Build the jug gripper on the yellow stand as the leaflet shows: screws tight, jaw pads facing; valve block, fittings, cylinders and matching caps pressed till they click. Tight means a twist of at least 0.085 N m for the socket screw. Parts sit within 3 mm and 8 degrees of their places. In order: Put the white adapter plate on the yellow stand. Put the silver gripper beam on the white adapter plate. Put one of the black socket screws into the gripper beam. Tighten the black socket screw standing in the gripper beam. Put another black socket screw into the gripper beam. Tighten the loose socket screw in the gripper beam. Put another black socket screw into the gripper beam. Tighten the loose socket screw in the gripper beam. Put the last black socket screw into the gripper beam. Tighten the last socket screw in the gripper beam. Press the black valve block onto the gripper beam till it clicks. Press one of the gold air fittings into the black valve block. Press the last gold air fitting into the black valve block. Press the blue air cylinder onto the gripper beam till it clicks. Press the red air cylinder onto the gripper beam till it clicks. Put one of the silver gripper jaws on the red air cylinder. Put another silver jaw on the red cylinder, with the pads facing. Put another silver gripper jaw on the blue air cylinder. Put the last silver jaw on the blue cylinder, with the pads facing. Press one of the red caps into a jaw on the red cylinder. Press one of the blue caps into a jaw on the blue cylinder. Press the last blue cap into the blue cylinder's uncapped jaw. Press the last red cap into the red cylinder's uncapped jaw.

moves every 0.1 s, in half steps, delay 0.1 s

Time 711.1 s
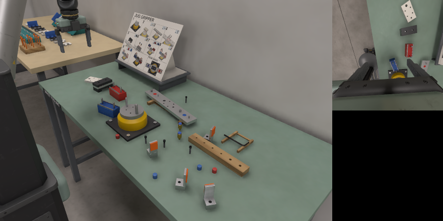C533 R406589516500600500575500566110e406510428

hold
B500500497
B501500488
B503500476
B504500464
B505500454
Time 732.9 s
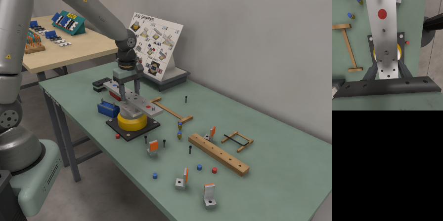C533 R467624472500600500424500435056e415507428

R502512502
R500512500
R500516498
R500520500
R500524500
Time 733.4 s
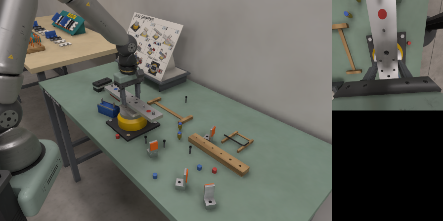C533 R467630472500600500424500435056e417509431

R500522500
R500518500
R500510500
hold
hold
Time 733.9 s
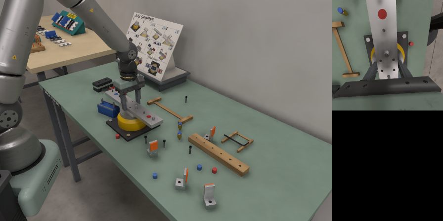C533 R467635472500600500424500435056e419510433

R500502500500500498510
R500502500500500500509
hold
hold
hold
hold
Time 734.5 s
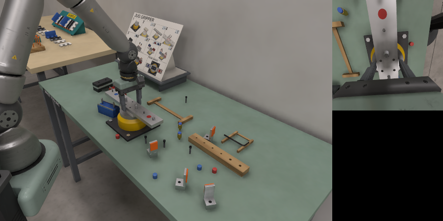C533 R467635472500600500424500435065e419510433

R501470494500494498500
R504444485501482496500
R512440468505458493500
R522454453505436491461
R524468442505426489500
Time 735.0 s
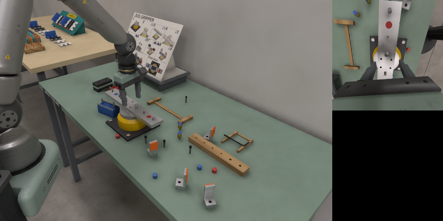C533 R470624465504600503447505415053e414504422

R524480440502420486500
R524490440500420484500
R524498440500420484500
R524506440500420482500
R524516440497422480500
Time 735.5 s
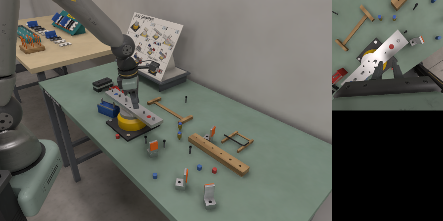C533 R476621450513599511514509401026e413501411

R523530444495426480500
R521546451494434483500
R516566468496456488500
R511578488499480494500
R508572501
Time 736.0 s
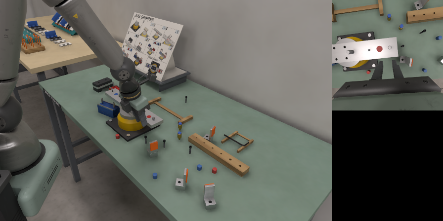C533 R482636438519597517565500424026e425504406

R507554507
R505528505500500498500
R502508502
hold
R500500500
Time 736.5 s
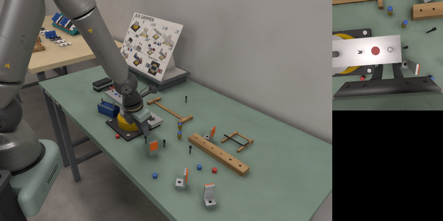C533 R483644439520596517566500425026e432508409

R500502500
R505514503
R507526505
R507526505
R503520504
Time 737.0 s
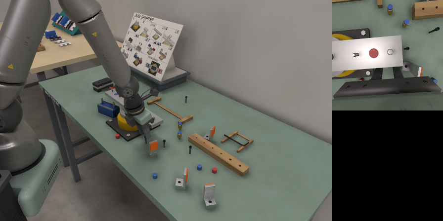C533 R484648440520596517566500425026e437511410

hold
hold
hold
R500500500498500502474
hold
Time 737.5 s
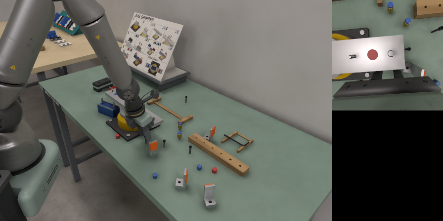C533 R484649440519597517566500425021e438511411

R502500500500500500500
hold
R500500500
hold
hold
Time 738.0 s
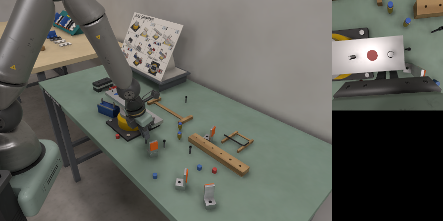C533 R484649440519597517566500425008e438511411

hold
R495482497
R493462493
R491454491
R491454493
R491446495
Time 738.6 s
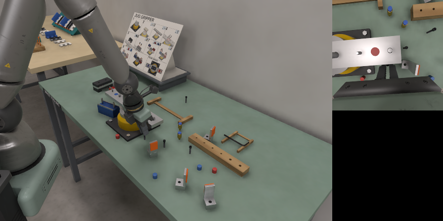C533 R483641439520597517566500425008e429506408

R492436499
R490422516500504500500
R483414535500510500500
R470430559498516500500
R462454578498522500500
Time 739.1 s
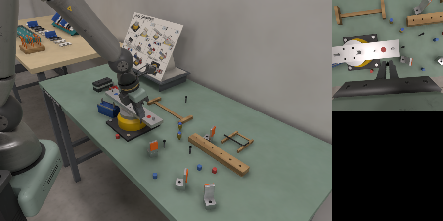C533 R480623442520597516563500422008e413500405

R458480589500524500500
R457498587500524500500e500504526
R465514569500518500500
R478520545500512500500
R489512522502506500500
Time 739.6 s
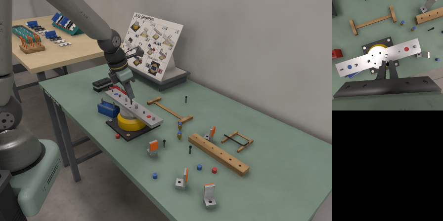C533 R469618463523597510546498411008e408500411

R497504506
hold
hold
R500512500
R500522500
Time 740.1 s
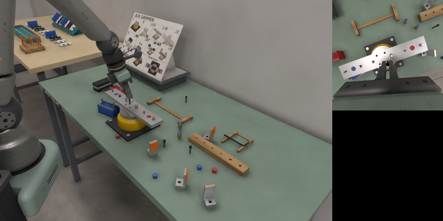C533 R467620466524597510544499410008e409501414

R500522502
R500516500
R500518498
R500520500
R500522500
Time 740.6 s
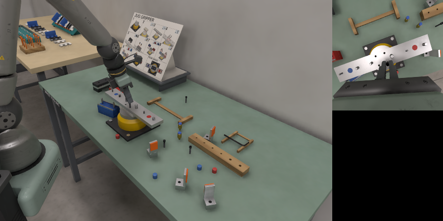C533 R467626466524597510544499410008e411502417

R500520500
R500518500
R500514500
hold
hold
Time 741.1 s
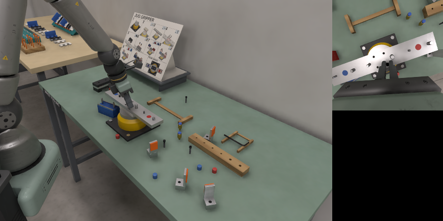C533 R467630466524597510544499410008e413503420

R500504502500500500510
hold
hold
hold
R500474500498492500500
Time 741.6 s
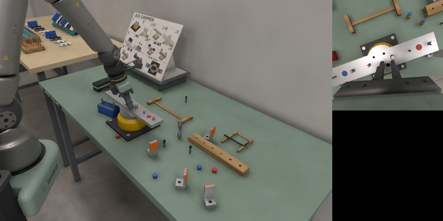C533 R467631466524597510544499410018e414504420

R500452500494476501500
R500452498486450500500
R500464500480424499500
R500474500478412499500
R500482498480408499500
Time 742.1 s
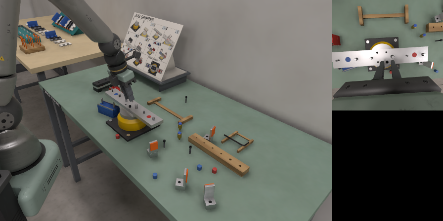C533 R467621466520598509579489439018e412501413

R500490500480406501500
R500494500482406500500
R500496502484404500500
R500498500484404502500
R500500500484404502500
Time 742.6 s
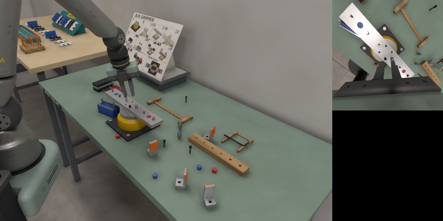C533 R467618466514599506597485517018e414501411

R500502500486404502500
R498504498488404504500
R500506498488406504500
R500508500490406503500e531510490
R498510500493404505500
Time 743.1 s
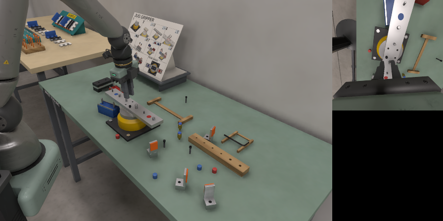C533 R467619466507600503546495589018e420503410

R500514498495406507500
R500516500495410507500
R500520500497430505500
R500522500498454502500
R498514500500476502500
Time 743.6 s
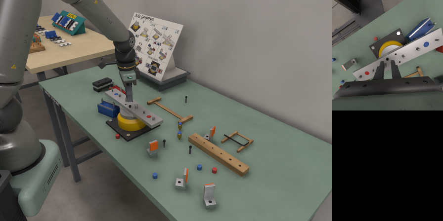C533 R467624466500600500462500592018e430507408

R500506500
R500500500500500500500
R500500500
R500502500
R500512500
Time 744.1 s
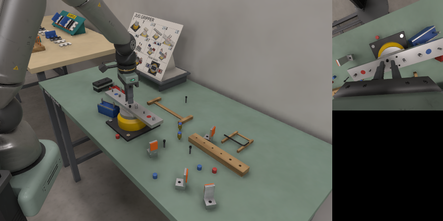C533 R467625466500600500456500590018e431507408

R500522500
R500526500
R498522498500500498482
R498514500
R500504500
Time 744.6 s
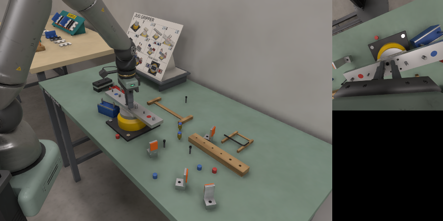C533 R467631466500600500456500590018e434509410

hold
hold
hold
R500500500500508500500
R500500500500550500500
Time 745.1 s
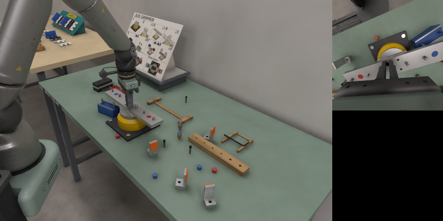C533 R467631466500600500458501591008e434509410

R500500500500594500500
R500500500500614500500
R500500500500616500500
R500500500500616500500
R500500500500618500500
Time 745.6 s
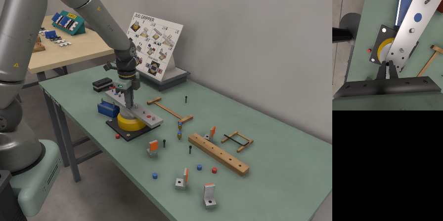C533 R467631466500600500555500583008e428508416

R500500500500618498500
R500500500500618498500
R500500500500616500500
R498498498500616500500
R498498498500618500500
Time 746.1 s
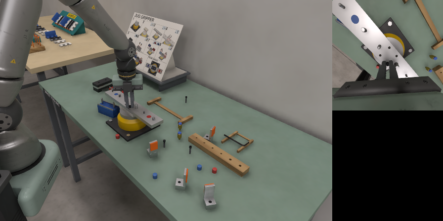C533 R467631466501600500599499487008e423507421

R498498498500618500500
R498498498500616500500
R498498498500616500500
R498498498500618500500e488500514
R498498500500618502500
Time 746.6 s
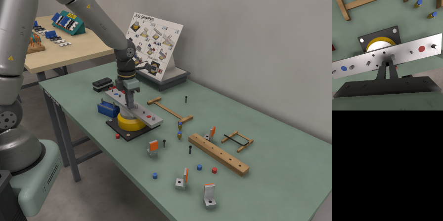C533 R467631466501600500530499405008e418507426

R498498500500616502500
R498498500500616500500
R498498500500616498500
R498498500500618500500
R498498500500618500500
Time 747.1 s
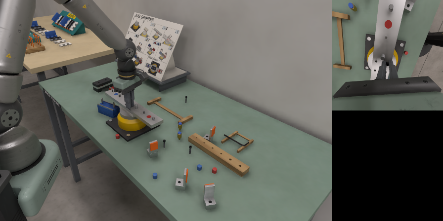C533 R467631466500600499436500423008e414508431

R498498500500616500500
R498498502500616500500
R498498502500614498500
R498498502500602498500
R498498502502582500510
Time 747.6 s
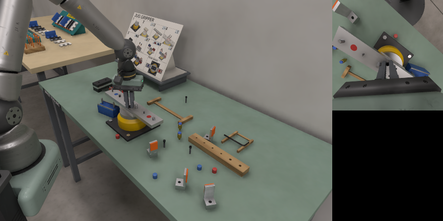C533 R467631466500600499402500522008e408510438

R498498502502548500505
hold
hold
R502500498500492500500
R500500498500450500500
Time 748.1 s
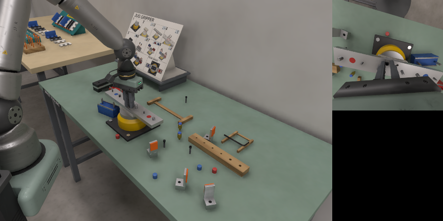C533 R467631466500600500412500548013e406510440

R500500500500406500500
R500500500498386500500
R500502500498382500500
R500500500500382500500
R500500500500382502500
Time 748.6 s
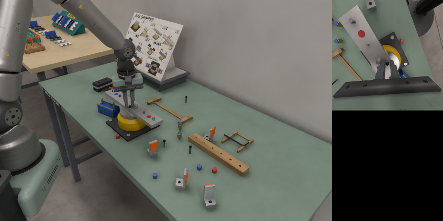C533 R467631466501600500413500450013e411508434

R500500500500382502500e526494472
R502500500500384500500
R500500498500384500500
R498502500500384500500
R500500500500382502500
